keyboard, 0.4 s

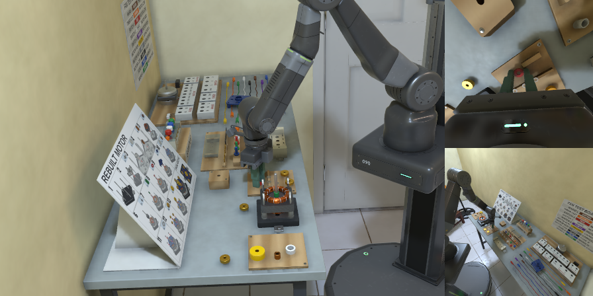R 35 806 1273, 0 100 0, 53 0 85, 21. Base. Camera 826, -4 47 88, 100 9 0

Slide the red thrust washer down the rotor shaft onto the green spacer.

> d3 r31 s9 q2 x5
